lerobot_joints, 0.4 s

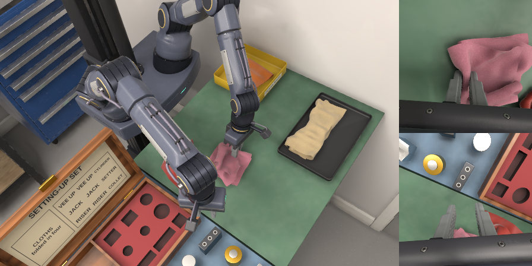R joints -8 48 -32 51 4 81 46, 609 -322 182, 0 0 -100, -87 -50 0, 30. L joints -25 58 -3 83 -5 42 27, 509 -47 15, 0 -24 -97, 0 -97 24, 11. Torso joints 525. Camera 889 -548 1091, -41 38 -83, 78 62 -10
{"right_j1.pos": -8.3, "right_j2.pos": 47.7, "right_j3.pos": -32.3, "right_j4.pos": 50.6, "right_j5.pos": 3.7, "right_j6.pos": 81.5, "right_j7.pos": 45.8, "right_grip.pos": 27, "left_j1.pos": -24.7, "left_j2.pos": 57.6, "left_j3.pos": -3.0, "left_j4.pos": 83.2, "left_j5.pos": -5.1, "left_j6.pos": 41.5, "left_j7.pos": 27.0, "left_grip.pos": 10, "t1.pos": 525.0}

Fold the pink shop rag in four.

{"right_j1.pos": -8.3, "right_j2.pos": 47.6, "right_j3.pos": -32.3, "right_j4.pos": 50.6, "right_j5.pos": 3.7, "right_j6.pos": 81.5, "right_j7.pos": 45.8, "right_grip.pos": 27, "left_j1.pos": -24.4, "left_j2.pos": 58.0, "left_j3.pos": -2.5, "left_j4.pos": 82.9, "left_j5.pos": -4.9, "left_j6.pos": 41.3, "left_j7.pos": 26.4, "left_grip.pos": 4, "t1.pos": 524.9}
